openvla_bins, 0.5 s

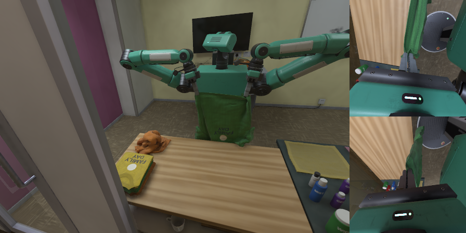R 126 -133 926, 33 91 25, 28 -34 90, 2. L 371 -117 850, -15 91 39, 33 -33 89, 4. Base. Camera 1458, -7 -88 -48

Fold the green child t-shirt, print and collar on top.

110 190 97 130 128 127 0 110 190 96 131 127 127 0 128 128 128
